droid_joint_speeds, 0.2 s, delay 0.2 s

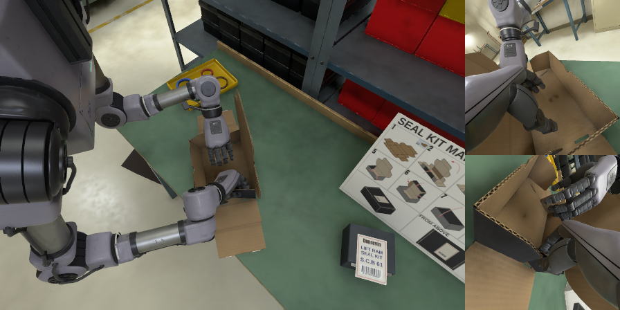R joints -26 3 109 -141 48 82, 333 -111 49, 48 -15 -86, 31 95 1, 0, tips 14 40 123, 21 52 125, 5 52 124, -11 52 120, -29 49 110. L joints -9 -6 106 -149 99 87, 296 40 81, 1 0 -100, 11 99 0, 74, tips 15 -2 125, 25 -91 126, 5 -91 125, -15 -91 122, -37 -91 109. Torso joints 617. Base. Camera 275 -452 841, 8 52 -85, 96 -26 -6

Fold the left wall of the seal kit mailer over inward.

[0.01, 0.00, 0.00, 0.00, 0.00, 0.00, 1.00, 0.000, 0.000, 0.000, 0.000, 0.000, 0.000, 0.000, 0.000, 0.000, 0.000, 0.000, 0.000, 0.000, 0.000, 0.000, -0.28, 0.11, 0.23, 0.22, -0.38, 0.50, 0.38, 0.000, -0.013, 0.000, 0.000, 0.000, 0.000, 0.000, 0.011, 0.000, 0.001, 0.009, 0.000, 0.002, 0.008, 0.000, 0.000, 0.000, 0.000, 0.00]
